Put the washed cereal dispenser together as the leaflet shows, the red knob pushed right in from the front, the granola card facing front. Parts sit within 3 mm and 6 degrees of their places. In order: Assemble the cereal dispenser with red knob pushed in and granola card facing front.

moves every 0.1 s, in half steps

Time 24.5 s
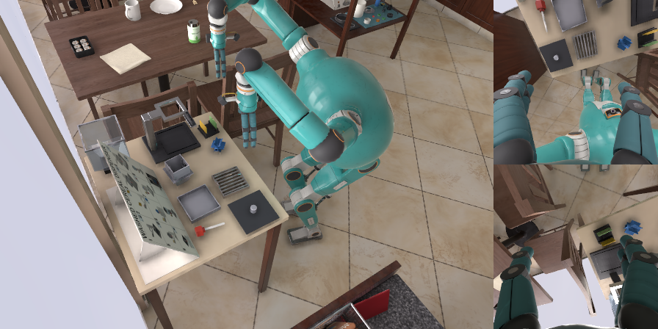C551 R482727561500600500519500402126t500425646i512574647m488574647e516685625 L508702447500600501481499598126t500575645i512426647m488426647e561679408

Rt500501500i500499500m500499500
Rt500509500i500491500m500491500 L504500499
R500502500t500512500i500488500m500488500 L511502494500498500500
Rt500511500i500489500m500489500 L534502485500496500500e531504482
R500502500t500508499i500490499m500490499 L563504472500492500500e559504471
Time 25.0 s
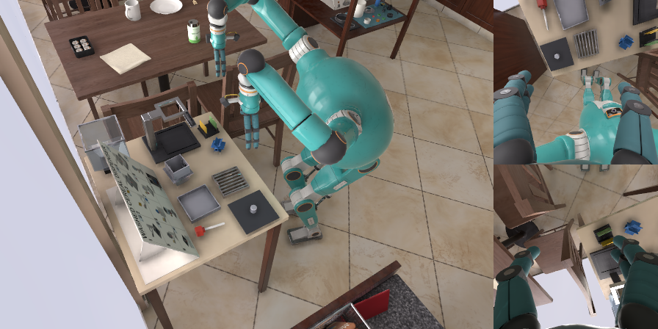C551 R482727561500600500519500402108t500437646i512562647m488562647e516685625 L511702445500600501480499598126t500575645i512426647m488426647e564679406

Rt500506500i500489500m500489500 L576506467500490500500e571508466
Rt500506500i500489500m500489500 L549506478e546508478
Rt500506500i500488500m500488500
Rt500507500i500489500m500489500 L499500501
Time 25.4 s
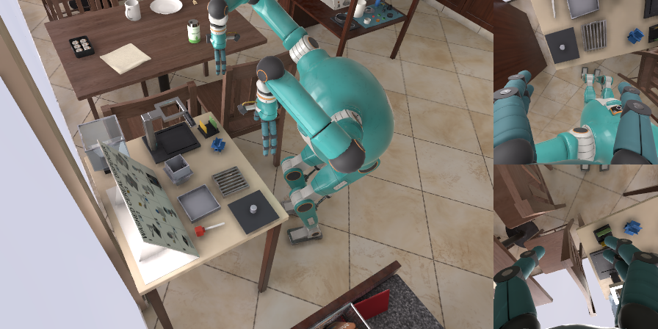C551 R483727561500600500519500402088t500444646i512549647m488549647e516685625 L522703441499600501475499597126t500575645i512426647m488426647e574681402

Rt500508500i500489500m500489500
Rt500509500i500488500m500488500
Rt500509500i500488500m500488500
Rt500509500i500488500m500488500
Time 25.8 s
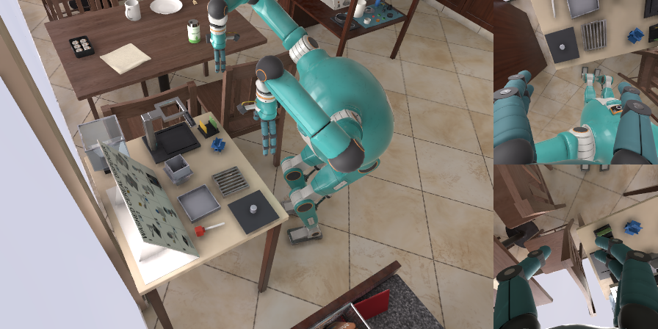C551 R482727561500600500519500402064t500454646i512535647m488535647e516685625 L522703441500600501475499597126t500575645i512426647m488426647e574681402

Rt500508500i500488500m500488500
Rt500511500i500487500m500487500
Rt500512500i500494500m500494500
R500494500t500512500i500495500m500495500e494506500 L500494500
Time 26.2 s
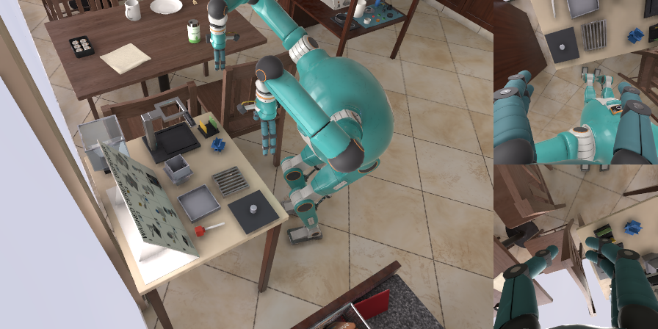C551 R482727561500600500519500402038t500466646i512522647m488522647e516685625 L521703441500600501475499597126t500575645i512426647m488426647e574681402

R501482499t500513500e486510500 L503482500e504482501
R503466500t500504499i500495499m500495499e483502500 L503466500500500503500e507468501
R501452501499500501500t500501500i500499500m500499500e486490497 L503454500e506456503
R501442501t500504499i500497499m500497499e489484495 L503444500e503452506
